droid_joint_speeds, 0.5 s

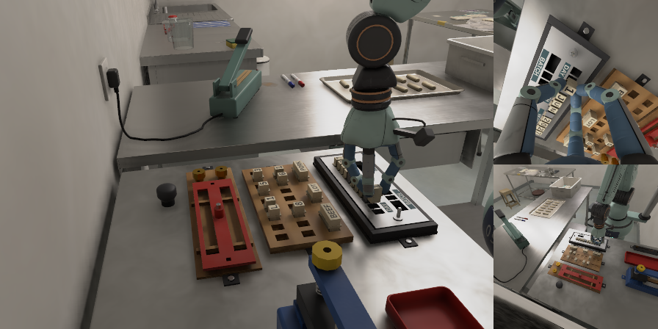R joints 10 12 132 5 34 -22, 312 -53 56, -8 4 -100, 99 12 -7, 11, tips 0 -26 149, 7 4 145, -5 4 144. Torso joints 289. Base. Camera 560 527 420, -6 -89 -46, -100 8 -3

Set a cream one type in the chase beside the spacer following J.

[0.00, 0.08, 0.01, 0.00, -0.09, 0.00, 1.00, 0.000, 0.000, 0.000, 0.000, 0.000, 0.000, 0.000, 0.000, 0.000, 0.000, 0.000, 0.000, 0.000]
